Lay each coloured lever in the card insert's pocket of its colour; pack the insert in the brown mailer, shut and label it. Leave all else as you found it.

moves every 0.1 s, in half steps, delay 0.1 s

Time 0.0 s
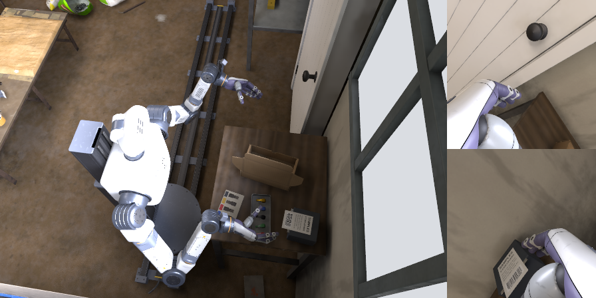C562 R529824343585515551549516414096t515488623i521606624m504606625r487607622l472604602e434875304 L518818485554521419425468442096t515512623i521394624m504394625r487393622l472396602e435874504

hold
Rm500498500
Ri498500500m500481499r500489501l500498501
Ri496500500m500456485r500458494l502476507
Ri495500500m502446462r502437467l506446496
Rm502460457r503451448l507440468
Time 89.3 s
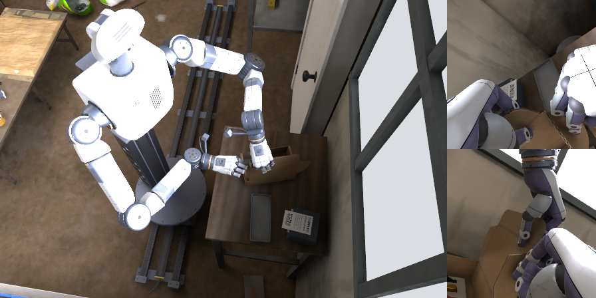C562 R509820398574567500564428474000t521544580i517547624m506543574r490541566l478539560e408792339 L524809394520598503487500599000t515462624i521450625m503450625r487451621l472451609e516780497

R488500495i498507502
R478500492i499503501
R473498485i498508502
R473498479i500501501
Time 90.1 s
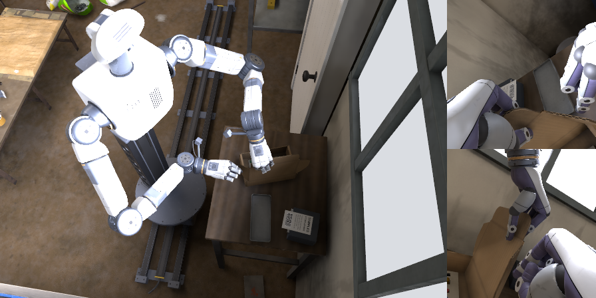C562 R502820393574567499564428473000t521544580i517549625m506543574r490541566l478539560e401791335 L523809393519598503487500599000t515462624i521450626m503450625r487451621l472451609e516780496

hold
R500500500
Lt501483494i499509497m501504498r501502499
Lt500499500i500501500m500501500r500501500
Lt500502500i500498500m500498500r500498500l500498500
Lt500503500i500493502m500496500r500495500l500495500
Lt500509499i501486499m499486499r500488500l499489500
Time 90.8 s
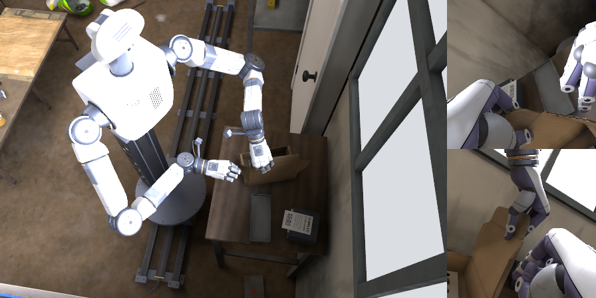C562 R502819393574567499564428473000t521544580i517548624m506543574r490541566l478539560e401791335 L523809394519598503487500599001t515465625i521448626m503449625r487450622l473451609e516780496

Lt500511500i500485500m500487500r500485501l499486501
Lt500506500m501490500r500489500l500490500
Lt500500501i499497499l500492500
Lt500498500i499501499l501495500
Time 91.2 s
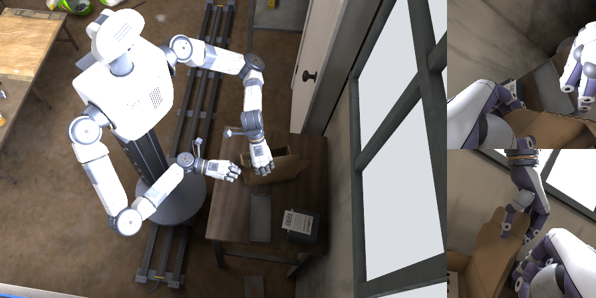C562 R502819393574567499564428473000t521544580i517548624m506543574r490541566l478539560e401791335 L523809394519598503487500599025t515474624i522433626m503435625r487435622l472437609e516780496

Lt500498500
hold
hold
L513498503
L539498507499498504500
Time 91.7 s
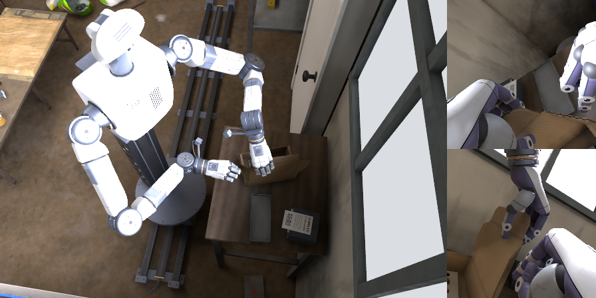C562 R502819393574567499564428473000t521544580i517548624m506543574r490541566l478539560e401791335 L523809394519598503487500599022t515472624i521434625m504435625r487434622l473432609e516780497

L565498514498498509500
L579500516497498513500
L588498518497496513500
L588498518497496513500
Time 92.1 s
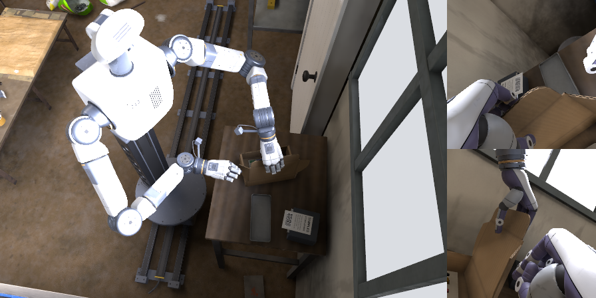C562 R502819393574567499564428473000t521544580i517548624m506543574r490541566l478539560e401791335 L537809396512599502486500599022t515472624i521434625m504434625r487434622l473432609e517776500

L586498517495496512500
L586498517495496512500
L582498516495498514500
L576500516495498517500
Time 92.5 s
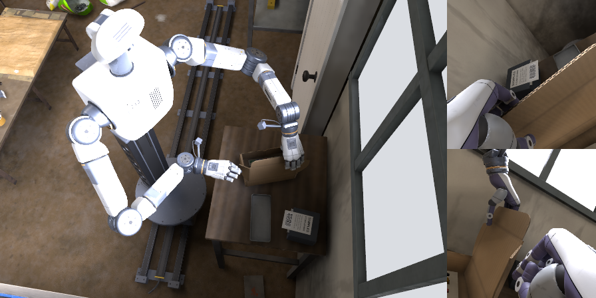C562 R502819393574567499564428473000t521544580i517548624m506543574r490541566l478539560e401791335 L555808400503600499483502598022t515472624i521434625m504434625r487434622l473432609e519773498

L568506514497496519500
L560508510496496520500
L542506507497498516500
L520502504
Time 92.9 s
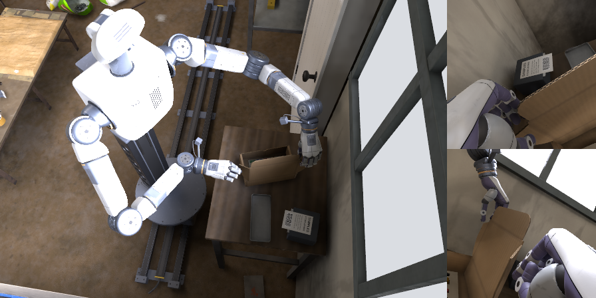C562 R502819393574567499564428473000t521544580i517548624m506543574r490541566l478539560e401791335 L568809403489599495481502598022t515472624i521434625m504434625r487434622l473432609e521772492

hold
L497500500500500500500
hold
R502502501500498500500e505494497 L498508499t500495500i500504500m500505500r500505500l500505500
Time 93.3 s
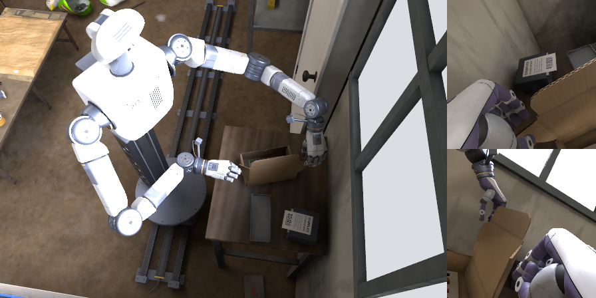C562 R502819393574567499564428473000t521544580i517548624m506543574r490541566l478539560e401791335 L569809403487599495481502598022t515472624i521434625m504434625r487434622l473432609e521772491

R503502503 L500520497500498500500
R504502501497498500500 L497530497t500495500i500504500m500505500r500505500l500505500
L495532496500498500500t500495500i500504500m500505500r500505500l500505500
L497524497500498500500t500495500i500504500m500505500r500505500l500505500
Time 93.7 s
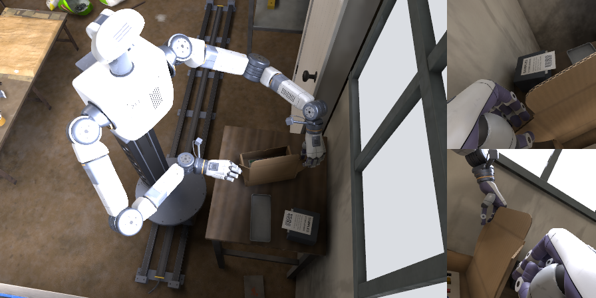C562 R503820394574567500565428475000t521544580i517548624m506543574r490541566l478539560e402791334 L569814403487599495480502598012t515466625i521439625m504440625r487439622l473438609e520774491

Lt500495500i500505500m500505500r500505500l500506500
Lt500495500i500505500m500505500r500505500l500506500
Lt500495500i500505500m500505500r500505500
Lt500500499i500505500m500501500
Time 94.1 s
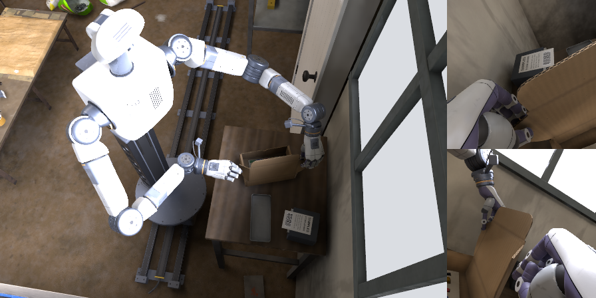C562 R503820394574567500565428475000t521544580i517548624m506543574r490541566l478539560e402791334 L568816402487599495479502598002t515462625i521445625m504446626r487445622l473445610e520775491

Lt500494498i500501499m501502499r500502499l500503500
R500500500 L499502502500494500500t501485495i500504498m501503498r501502499
R500500503 L499500504499484502500t502477491i500508496m501505497r501503499
L498500509497476500500t502477491i499510496m500506497e495498533
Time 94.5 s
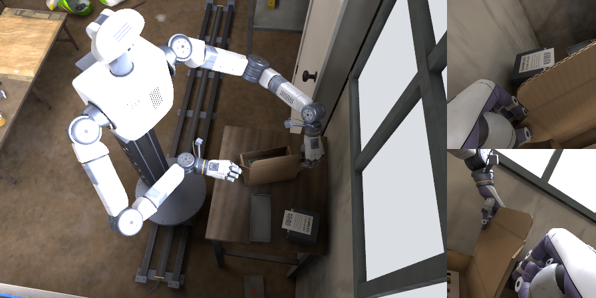C562 R503820394574567500565428475000t521544580i517548624m506543574r490541566l478539560e402791334 L568816402487599495476502597000t516460624i521446625m504446625r487447622l473449610e519775492

L498500509497472500500m500507497r500504498
R499500502 L496500510497468500500t502479491
R499500504 L495500509496466502500
L495500509496464502500
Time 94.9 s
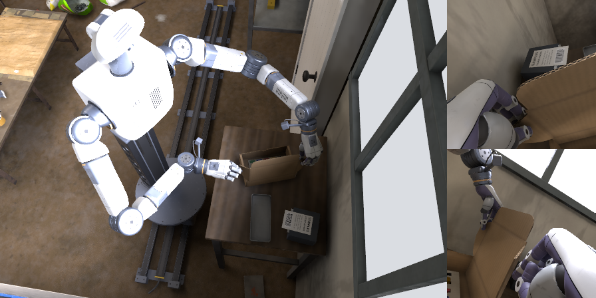C562 R503820394574567500565428475000t521544580i517548624m506543574r490541566l478539560e402791335 L568816404488599490456504590000t515459624i520446625m504446626r487447622l473449610e518775500

R500502503 L495502509496462502500
R502502504 L494502510496460502500
R502502510 L494502510496458502500
R505500512 L494502510495458503500
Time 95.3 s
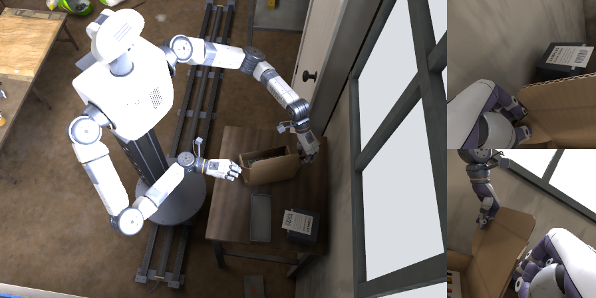C562 R503820395574567500565428475000t521544580i517548624m506543574r490541566l478539560e402792336 L567816406491598484433506574000t515459624i520446625m504446626r487447622l473449610e515777505

R506500511 L492504509495458503500
R506502511 L492504509496456505500
R506502511 L491504508496456505500
R508502509i500501500 L491504508496458505500
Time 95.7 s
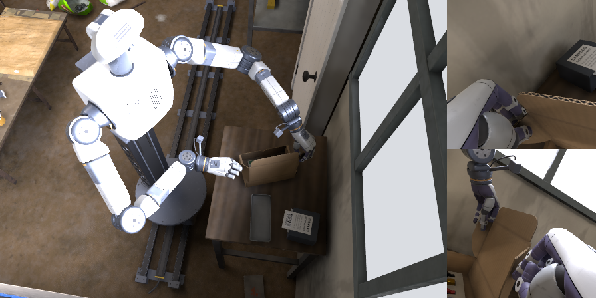C562 R504820398574567500565428475000t521544580i517548624m506543574r490541566l478539560e404793337 L565816408495597478414507550000t515459624i520446625m504447626r487447622l473449610e512780507

R508502509 L492504506495458506500
R508504509 L490504505495458506500
R506504508i499503501 L490504505495460506500
R508502507i499504501 L490504505496462505500
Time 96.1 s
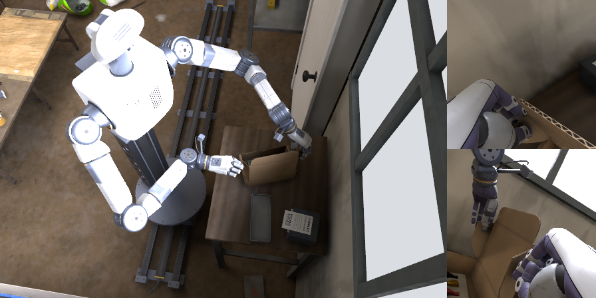C562 R505821399574567500565428475000t521544580i517548624m506543574r490541566l478539560e405794339 L564817409499596474403505522000t515459624i520446625m504447626r487447621l473449610e509785505

R509502505e511496502 L492504503496462505500
R509500505 L492504501496464505500
R507500504i500499500 L492504501496468505500
R507502504i499505502 L492504501498470506500
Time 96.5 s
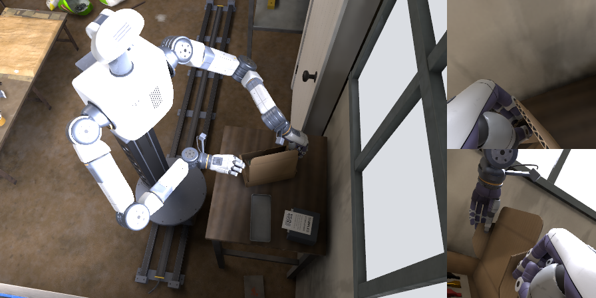C562 R507821401574567500565428475000t521544580i517549624m506543574r490541566l478539560e407793340 L562817410504596471400503496000t515459624i520446625m504447625r487448621l473449610e507789500

R506502505i500499500 L493504502498474506500
Ri500501500 L496504502497480503500
R503500500i500500499
Ri500502500
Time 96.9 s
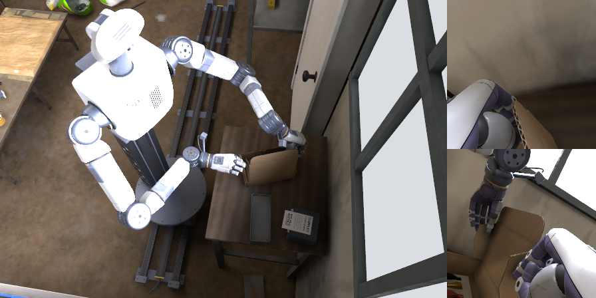C562 R507821401574567500565428475000t521544580i517547624m506543574r490541566l478539560e408793341 L561817410507595470402500479000t516459624i520446625m504447625r487448621l473449610e506792497

Ri499504501 L500504500500500503500
Ri500499500
Ri499503501
Ri501497499
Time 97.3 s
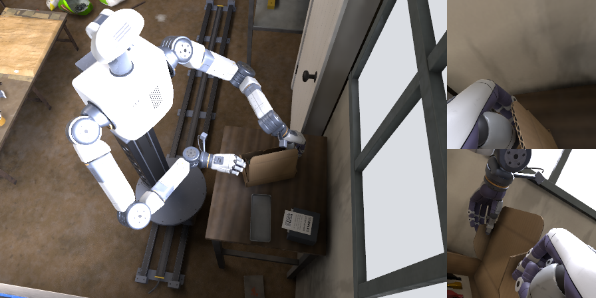C562 R507821401574567500565428475000t521544580i518546623m506543574r490541566l478539560e408793341 L561817411506595470402499479000t516459624i520446625m504447625r487448621l473449610e506792497

Ri500499500
Ri501495498 L500502497500500500500
R504500501i500498499 L500502497500496500500
R505502504500498500500i500497499 L499504502497494500500i500512495m501507496r501502500
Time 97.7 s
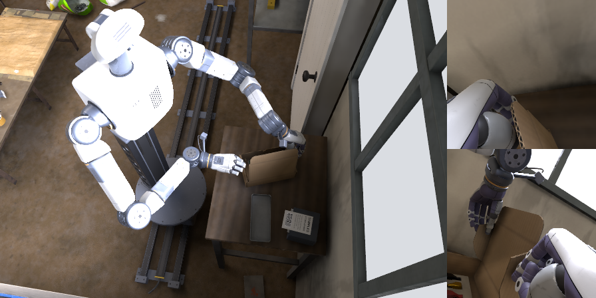C562 R508821401574567500565428475000t521544580i518542622m506543574r490541566l478539560e408793341 L561817410506595470402500478000t516459624i520446625m504447625r487448621l473449610e506792496

R502504507i500498499 L496506507490492499500
R499508513500498500500i501497499 L494510516482490500500e482506535
R500512518500498500500 L492516525473490498500
R499516523500496500500 L492520530467494495500
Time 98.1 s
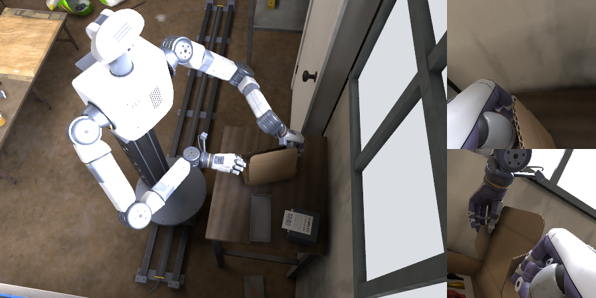C562 R508822403574567501565428476000t521544580i519538620m506543574r490541566l478539560e408794342 L560818412509592462404498472000t516459624i521446625m505447625r488448622l473449610e503793502

R499518523 L492524533463498494500
R497520521i499501501 L494526532463500494500t500480491i499511495
R497522519i499502501 L492528530463500494500
R498522517i499501500 L493530526464500492500
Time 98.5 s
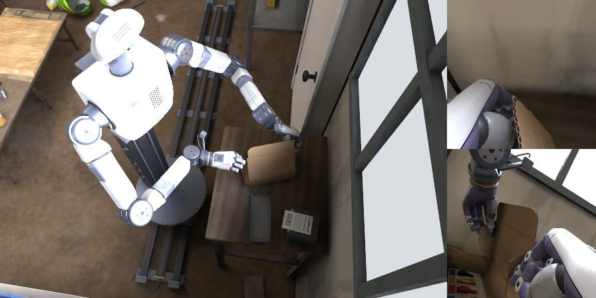C562 R507826408574567502565428477000t521544580i519538620m506543574r490541566l478539560e408797345 L559821418514579440404495471000t516459624i521446625m505447625r488448622l473449610e493795517

R498522514e505508512 L493532526464500492500
R498524514i499503501 L494532522466500494500
R499522510i498506503 L494532519468500494500
R498522509i498508504 L495530517473500495500
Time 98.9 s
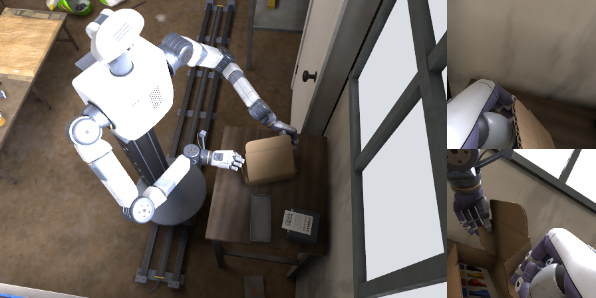C562 R506831411574567502565428477000t521544580i519539620m506543574r490541566l478539560e409799348 L558826423518560422404493472000t516459624i521446625m505447625r488448622l473449610e481798524

R499520504i499507503 L497528513474500496500
R500514503i499506503 L496520507481500497500
R502508501i499506502 L497514503490500499500t500480492m500506498r500503498
R494498495502496501500 L500506500
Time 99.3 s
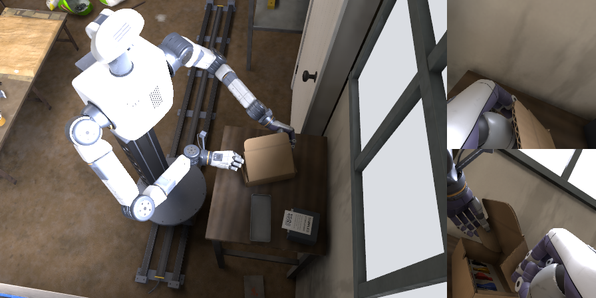C562 R506834412574567502565428477000t521544580i518544623m506543574r490541566l478539560e409800350 L557829425520547414404492473000t516459624i521445625m505447625r488448622l473449610e473801525

R477488480503488505500i499505502
R478476465503480508500i499505502e480458432
R493464454504476511500i500499500e490438420
R514458454505472512500e502428425
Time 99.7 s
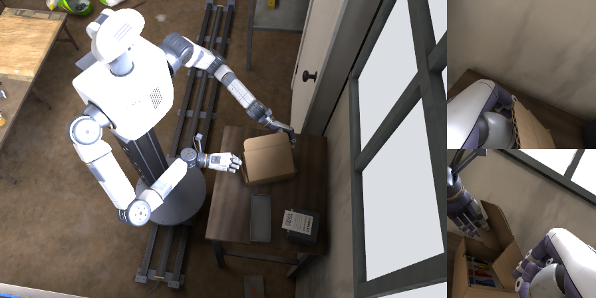C562 R502831408571570510570431483000t521544580i517550625m506543574r490541566l478539560e405792338 L557830425520546414404491473000t516459624i521446625m504447625r487448621l473449610e473801525

R528460458507470514500e508424436
R541472472507468514500e521430455
R556490488504468514500e538444480
R564504500504470514500e551458499
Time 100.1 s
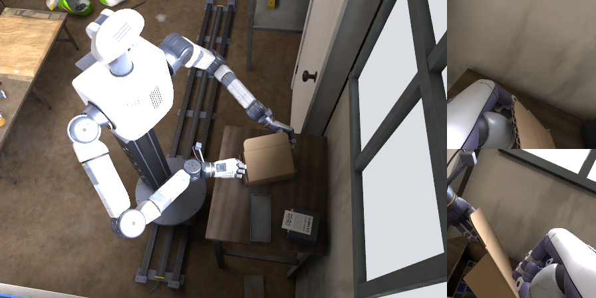C562 R509824401560575528579439497000t521544580i517548624m506543574r490541566l478539560e410778328 L557830425520546414404491474000t516459624i521446625m504447625r487448621l473449610e473801525

R564508506505474512500e552468511
R550512509505480510500
R529518515
R512520513500496503500
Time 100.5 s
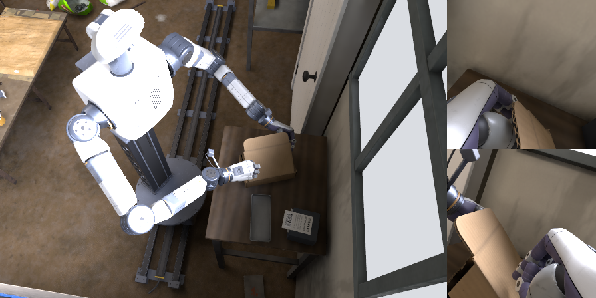C562 R520826403548579539583445509000t521544580i517548624m506543574r490541566l478539560e418775332 L557830425520546414404491474000t516459624i521446625m504447625r487448621l473449610e473801525

hold
R502502501
hold
hold
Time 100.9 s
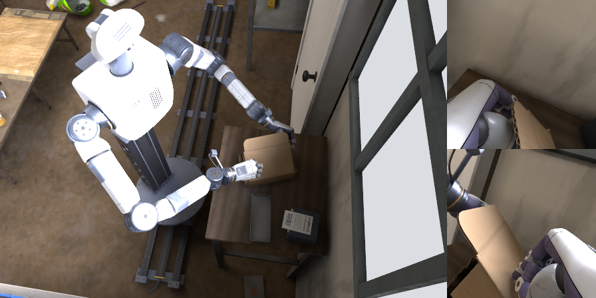C562 R521828404547579539584446509000t521544580i517548624m506543574r490541566l478539560e419776333 L557830425520547414404491474000t516459624i521446625m504447625r487448621l473449610e473801525

Le494506495
Le475522480
Le458536466
Le452540458
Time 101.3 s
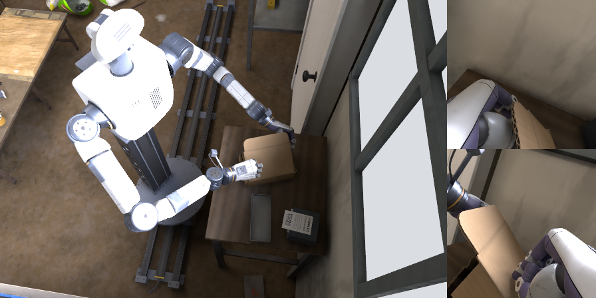C562 R521828404547579539584446509000t521544580i517548624m506543574r490541566l478539560e419776333 L557830425520547414404491474000t516459624i521446625m504447625r487448621l473449610e469805521

Le451540452
Le451538447
Le452536439
Le453532435
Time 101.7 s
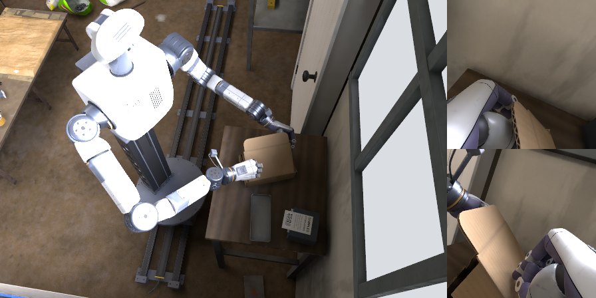C562 R521828404547579539584446509000t521544580i517548624m506543574r490541566l478539560e419776333 L557830425519547414404491474000t516459624i521446625m504447625r487448621l473449610e459813511

Le454530428
L501502498e457526422
Le459522416
Le461518408
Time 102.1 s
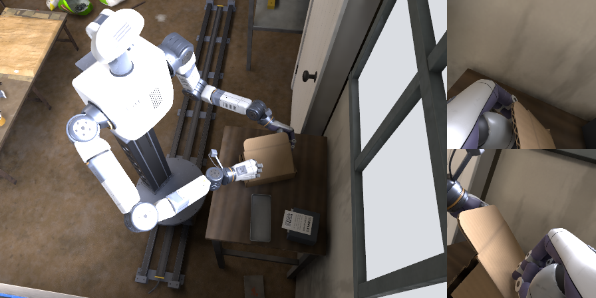C562 R521828404547579539584446509000t521544580i517548624m506543574r490541566l478539560e419776333 L557830425519547414404491474000t516459624i521446625m504447625r487448621l473449610e450818496

Le465512403
Le477506432
hold
L501502498
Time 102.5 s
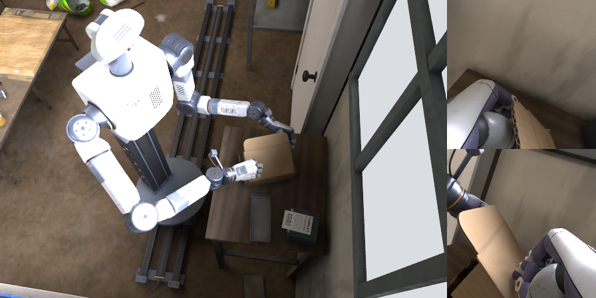C562 R521828404547579539584446509000t521544580i517548624m506543574r490541566l478539560e419776333 L557830425519547414404492474000t516459624i521446625m504447625r487448621l473449610e445820482

L501502498500500500500
hold
Lt500486495i500508497m500505498r501502499
Lt500496498i500502499m500501499r500501500
L503502500t500501500i500499500m500499500r500499500l500499500e505500512
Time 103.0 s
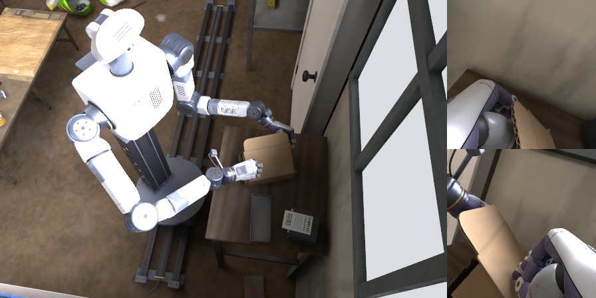C562 R521828404547579539584446509000t521544580i517548624m506543574r490541566l478539560e419776333 L557830425519547414404492474000t516460624i521446625m504447625r488448621l473449610e445820482

R500502497 Lt500503500i499497500m500496500r500496500l500496500e508500521
L502498504t500506500i500494500m500494500r500493500l500494500e509498529
L497486524t499511499i500489500m500489499r500488500l500489500e508494558
L490472547t499509500i500493501m500490500r500489500e507488589
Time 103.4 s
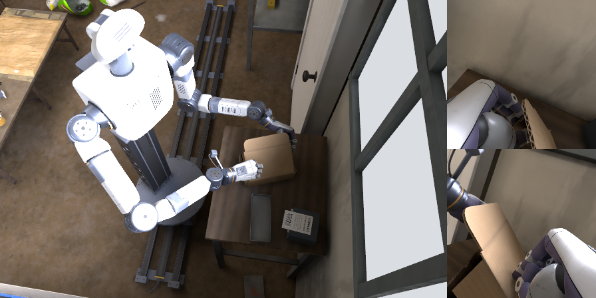C562 R521828404547579539584446509000t521544580i517548625m506543574r490541566l478539560e419776333 L557829427520547414404492474012t516466624i521439625m504439625r487440622l473442610e447819489

L485464566t499505500r500494500l500493500e502482600
R499502504 L484460573m500499500r500499500l500494500
R498506509 L484460576m500502500
R498514511 L483464568503506497500
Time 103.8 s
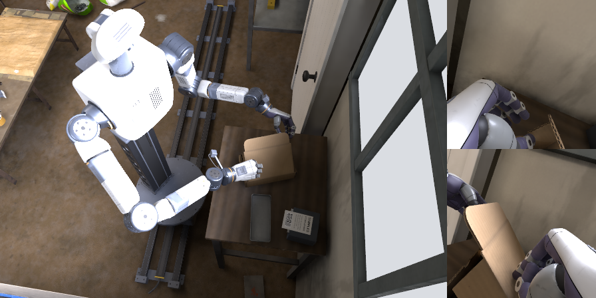C562 R521829404547579539583446509000t521544580i517548625m506543574r490541566l478539560e419776333 L554821441520547414404492473022t515471624i521435626m504434625r487434622l473433610e446815507

R498520514 L481474549511518488500
R498524517 L475486531518532479500
R498528517 L473496519525542471500
R498528514 L471500509529548470500
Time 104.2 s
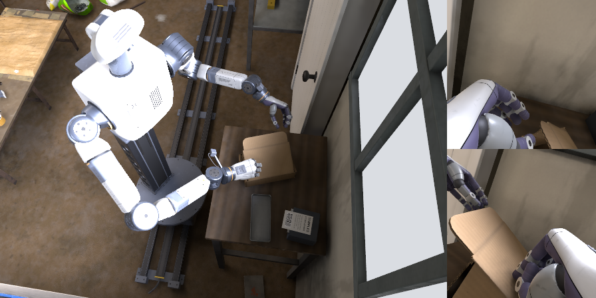C562 R520832407547579539583446509000t521544580i517548625m506543574r490541566l478539560e419780335 L548818449510555417400507493021t515471624i521435626m504435625r487435622l473432610e448804528

R498530511 L469502505530550468500e552412596
R499528510 L469504502530550468500e553416576
R499528507 L470508498529550467500e555422559
R500522503i500498499 L470512495530550465500e554434542
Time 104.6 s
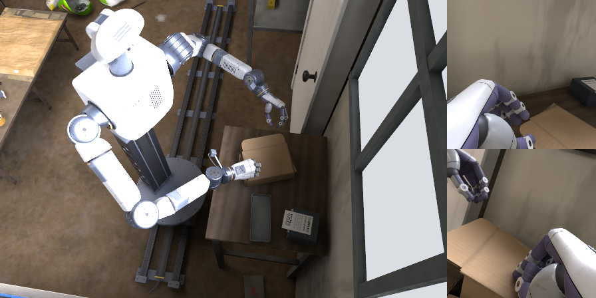C562 R520837409547579539583446509000t521544580i517549625m506543574r490541566l478539560e417785338 L541819450497572431409527532021t515471624i521435626m504435625r487435622l473432610e459787546

R502516501500502500500 L471518491532550467500e547454522
L469522486530550468500
Ri500497499 L470524482530550468500
Ri500498500 L470528479530550468500
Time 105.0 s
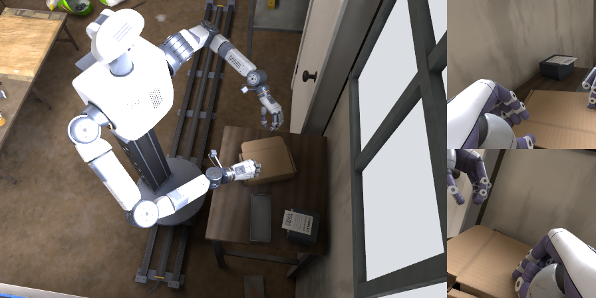C562 R520839409547579539583445509000t521544580i517548624m506543574r490541566l478539560e417787340 L535824448494587451435534568021t515471624i521435626m504435625r487435622l473432610e469779549

L470528479530550468500
R500504500 L472528481529548467500
L473524482525544471500
L478520486521534479500
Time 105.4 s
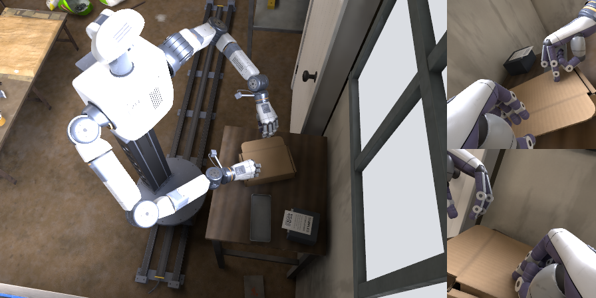C562 R520839409547579539583446509000t521544580i517547624m506543574r490541566l478539560e417787340 L529830445502596471471528592021t515471624i521435626m504435625r487435622l473432610e478775547

L488510492512518486500
Ri500501500 L496504499504506495500
hold
hold
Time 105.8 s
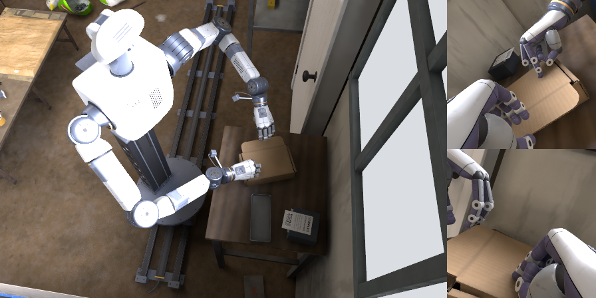C562 R520839409547579539583446509000t521544580i517547624m506543574r490541566l478539560e417787340 L527832444505597476480524595021t515471624i521435626m504435625r487435622l473432610e480774547

L499514502
L497530503500502500500
Ri500502501 L497536503
L500534503
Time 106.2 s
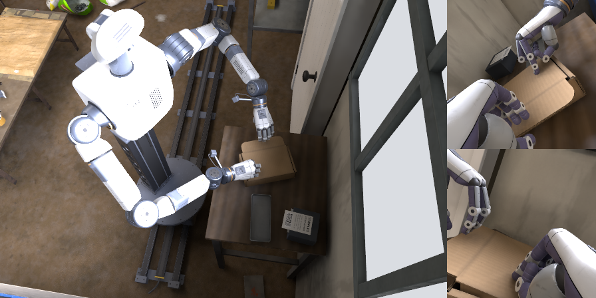C562 R520839409547579539583446509000t521544580i517547624m506543574r490541566l478539560e417787340 L527836445505597476481524595021t515471624i521435626m504435625r487435622l473432610e479776546

L500530500
L501528496
L501526493i500500499
Ri500499500 L502528491
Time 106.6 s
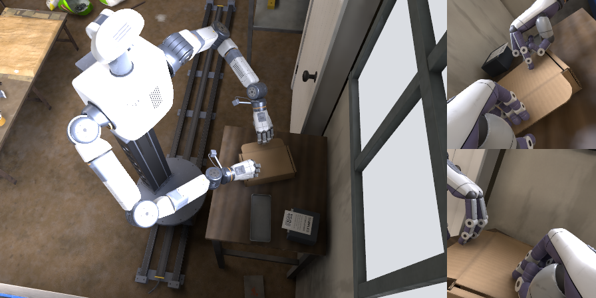C562 R519839409547579539583446509000t521544580i517549625m506543574r490541566l478539560e417787340 L527841444505597476481525595020t515471624i521438625m504435625r487435622l473432610e478780544

L503526487i501497500
L503524484
L504518490i501495502
L501510498i500494502m499497502
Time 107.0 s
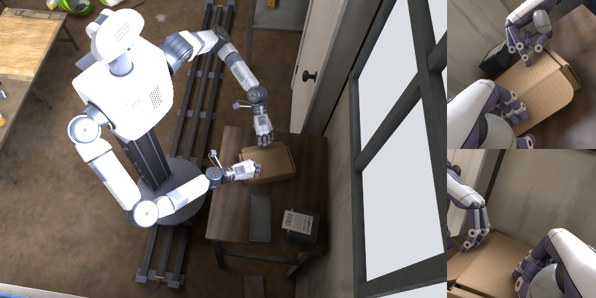C562 R520839409547579539583446509000t521544580i518548625m506543574r490541566l478539560e417787340 L528844442505597476481525595018t515471624i521439624m504438624r487435622l473432610e479783542

L497502516i500493502
R501500498i499499500 L494496532i500493502m499496502
R501486496 L492490543m500498501
R499468492 L492484546i500498501m501500500
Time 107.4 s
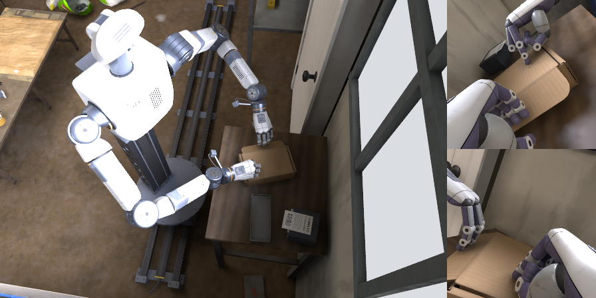C562 R520838409547579539584446509000t521544580i517547624m506543574r490541566l478539560e417786339 L527843447505597476481524595024t515471624i521432626m503434626r487435622l473432610e477779546

R500458484i500501500e511456472 L489476540509500502500
R507456477e512454474 L486466528517500505500i500502500m500501499
R526470464496498499500e514464483 L485462511523500504500i500503499
R546490453493496499500i500502501e518480497 L487466499524500505500i500503499
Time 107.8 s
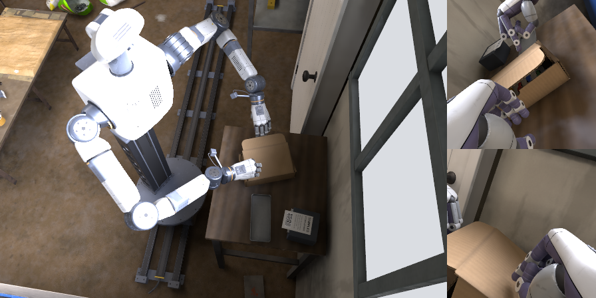C562 R522830404548579538583445510000t521544580i518545624m506543574r490541566l478539560e419778334 L524837454503599486481514597022t515471624i521433626m504435625r487435622l473432610e480768550

R565504448490494499500i500502501e524494513 L494478498516500503500
R569510449490494499500e524506524 Li500501500
R561510455493494499500i499501500
R549510463493496499500 L499500502500500500500
